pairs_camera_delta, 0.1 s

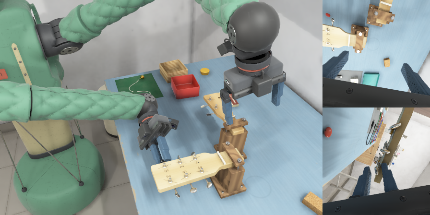R 6 144 716, 29 71 -64, 53 -68 -51, 23. L 213 4 611, 23 71 67, 93 -36 7, 110. Camera 675, -3 -77 -64

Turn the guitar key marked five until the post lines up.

R: position x=+0 y=-1 z=+1 rotation rx=+2.2 ry=+5.5 rz=-4.8 grip=-16 | L: position x=+0 y=+0 z=+0
